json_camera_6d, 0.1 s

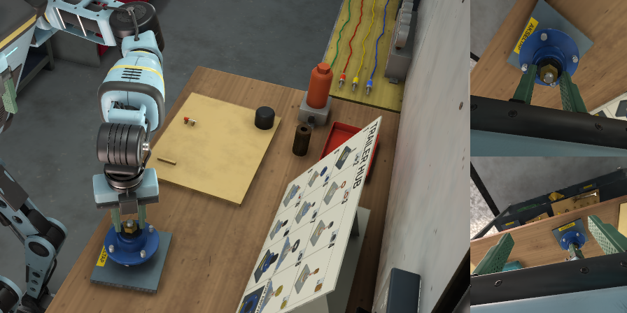R -414 -51 956, -7 71 70, 36 -63 68, 110. L -203 128 1098, -6 71 70, 97 -12 21, 34. Base. Camera 992, 7 -71 -70
{"right": {"position": [-0.414, -0.051, 0.956], "rotation": [-0.930, -0.299, 0.213, 0.361, -0.634, 0.684], "gripper": 0.110}, "left": {"position": [-0.203, 0.128, 1.098], "rotation": [-0.232, -0.691, 0.685, 0.971, -0.118, 0.210], "gripper": 0.034}, "base": [0.000, 0.000, 0.000]}

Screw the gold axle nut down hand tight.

{"right": {"position": [-0.414, -0.050, 0.957], "rotation": [-0.930, -0.300, 0.213, 0.361, -0.634, 0.684], "gripper": 0.110}, "left": {"position": [-0.203, 0.128, 1.098], "rotation": [-0.665, -0.551, 0.504, 0.744, -0.429, 0.512], "gripper": 0.034}, "base": [0.000, 0.000, 0.000]}
